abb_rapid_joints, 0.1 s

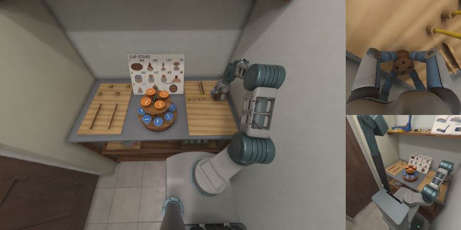R joints 60 -52 43 83 -1 46 -7, 632 -210 49, 14 0 -99, 99 0 14, 50, tips 0 -35 157, 34 0 157, 0 34 157, -34 0 157. Torso joints 591. Base. Camera 10 161 730, 54 -1 -84, -2 -100 0
MoveAbsJ [60.4,-52.2,43.3,83.0,-1.2,45.8,-7.4], vmax, fine, tool0;
g_MoveTo 49.7;
Set_thumb [0.0,-34.7,157.2];
Set_index [33.8,0.0,156.9];
Set_middle [0.0,34.0,157.0];
Set_ring [-34.4,0.0,157.1];
Set_torso [590.7];
Set_base [0.0,0.0,0.0];

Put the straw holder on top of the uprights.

g_MoveTo 34.0;
Set_thumb [0.0,-23.9,152.9];
Set_index [15.5,0.0,149.8];
Set_middle [0.0,15.7,150.0];
Set_ring [-17.4,0.0,150.1];
